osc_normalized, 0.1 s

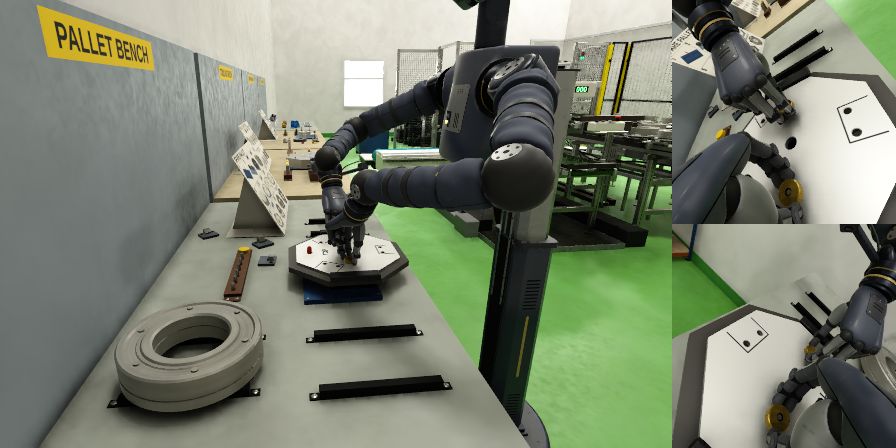R 409 11 78, 0 -1 -100, -21 98 -1, 23, tips 14 27 124, 24 64 125, 6 64 125, -10 41 58, -21 40 52. L 403 151 79, 0 1 -100, -37 93 0, 23, tips 16 -28 124, 24 -66 125, 6 -65 124, -10 -42 56, -22 -41 51. Base. Camera 496 1029 463, -6 -94 -32, -100 7 0

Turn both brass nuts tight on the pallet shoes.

[0.000, 0.000, 0.000, -0.002, 0.002, -0.230, 0.83, 0.000, 0.000, 0.000, 0.000, 0.000, 0.000, 0.000, 0.000, 0.000, 0.000, 0.000, 0.000, 0.000, 0.000, 0.000, 0.001, -0.001, 0.003, 0.003, -0.002, -0.242, 0.83, 0.000, 0.000, 0.000, 0.000, 0.000, 0.000, 0.000, 0.000, 0.000, 0.000, 0.000, 0.000, 0.000, 0.000, 0.000, 0.000, 0.000, 0.000]
